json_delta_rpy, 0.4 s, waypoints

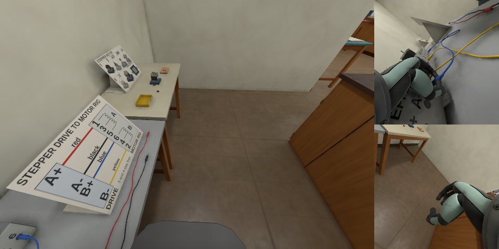R 244 -448 334, 0 0 -100, 100 -1 0, 14, tips 14 21 91, 14 58 92, 5 37 62. L -203 527 36, 30 4 -95, -95 1 -30, 1, tips 15 -29 89, 16 -47 91, 5 -38 53. Base. Camera 100 2 599, 70 3 -71, 4 -100 0

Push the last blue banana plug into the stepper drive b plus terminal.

{"right": {"position": {"x": -0.1, "y": -0.3, "z": -0.1}, "thumb": {"thumb_x": 0.1, "thumb_y": -0.2, "thumb_z": 0.0}, "middle": {"middle_x": 0.0, "middle_y": -0.6, "middle_z": 0.1}}, "left": {"position": {"x": -0.9, "y": 10.6, "z": 2.7}, "rotation": {"roll": 8.9, "pitch": 0.1, "yaw": 2.5}, "grip": 0.00, "thumb": {"thumb_x": 2.7, "thumb_y": -21.0, "thumb_z": -12.7}, "index": {"index_x": 5.0, "index_y": 20.3, "index_z": -15.2}, "middle": {"middle_x": 0.0, "middle_y": -0.1, "middle_z": 0.0}}}
